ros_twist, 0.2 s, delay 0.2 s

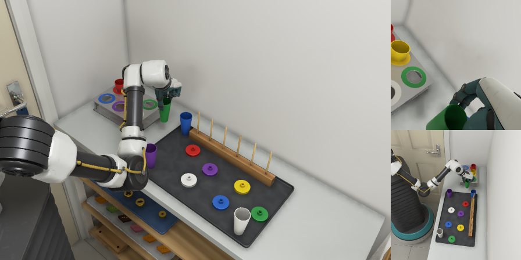R 539 -410 1013, 0 0 -100, 96 -30 0, 38, tips 15 21 124, 24 74 125, 6 74 125, -10 41 58, -22 41 53. Base. Camera -474 -499 1815, 74 -2 -67, 2 -100 5

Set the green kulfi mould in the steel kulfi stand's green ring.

twist: {linear: {x: 0.201, y: 0.117, z: 0.000}, angular: {x: 0.01, y: 0.01, z: 0.29}}
gripper: {position: 0.023}
thumb: {thumb_x: 0.000, thumb_y: 0.000, thumb_z: 0.000}
index: {index_x: 0.000, index_y: 0.000, index_z: 0.000}
middle: {middle_x: 0.000, middle_y: 0.000, middle_z: 0.000}
ring: {ring_x: 0.000, ring_y: 0.003, ring_z: -0.005}
little: {little_x: 0.000, little_y: 0.000, little_z: 0.000}
cmd_vel: {linear: {x: 0.000, y: 0.000}, angular: {z: 0.00}}
